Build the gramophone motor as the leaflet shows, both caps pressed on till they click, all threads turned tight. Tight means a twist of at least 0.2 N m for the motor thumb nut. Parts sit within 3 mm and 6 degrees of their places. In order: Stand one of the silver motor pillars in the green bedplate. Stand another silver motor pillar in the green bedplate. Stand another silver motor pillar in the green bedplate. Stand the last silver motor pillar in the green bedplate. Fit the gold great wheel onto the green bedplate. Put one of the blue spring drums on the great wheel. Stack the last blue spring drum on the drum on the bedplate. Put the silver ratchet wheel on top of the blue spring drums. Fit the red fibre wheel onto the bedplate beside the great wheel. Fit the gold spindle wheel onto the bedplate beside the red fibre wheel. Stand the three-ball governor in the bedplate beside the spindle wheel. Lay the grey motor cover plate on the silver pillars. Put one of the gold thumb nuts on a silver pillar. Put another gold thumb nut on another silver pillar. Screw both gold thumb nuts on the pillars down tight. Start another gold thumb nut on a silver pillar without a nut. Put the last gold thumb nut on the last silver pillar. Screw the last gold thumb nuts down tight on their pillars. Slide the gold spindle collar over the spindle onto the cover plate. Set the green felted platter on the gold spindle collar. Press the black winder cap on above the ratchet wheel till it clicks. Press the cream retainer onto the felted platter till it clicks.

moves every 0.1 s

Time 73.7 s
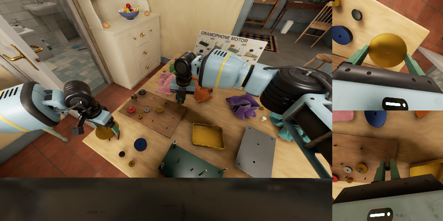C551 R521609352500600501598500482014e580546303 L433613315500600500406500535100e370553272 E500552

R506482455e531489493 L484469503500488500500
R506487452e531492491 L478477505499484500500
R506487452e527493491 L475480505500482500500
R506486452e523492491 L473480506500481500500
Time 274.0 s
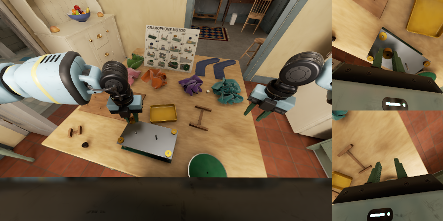C551 R591595318500600500576500435037e637527258 L468601316500600500600500503025e393537295 E500552

L547488473500508500500e535491519
L546488473500508500500e539491518
L542489475500508500500e537492515
L536491479500507499500e532493511
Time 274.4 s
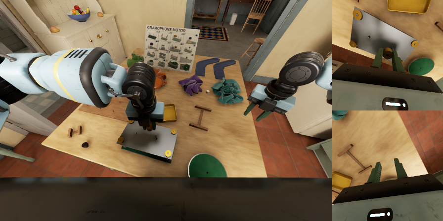C551 R590595318500600500576500435037e637527258 L487596305499600500600501491025e409534302 E500552

L521495488
L507498496
hold
hold
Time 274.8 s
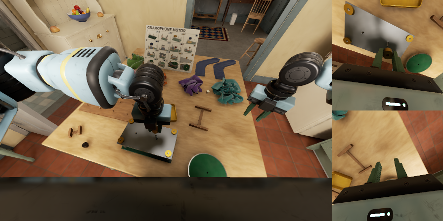C551 R591595318500600500576500435037e637527258 L491596303500600500599500489025e414533304 E500552

L499509500
L499518500499500500500
L499521500
L500519500
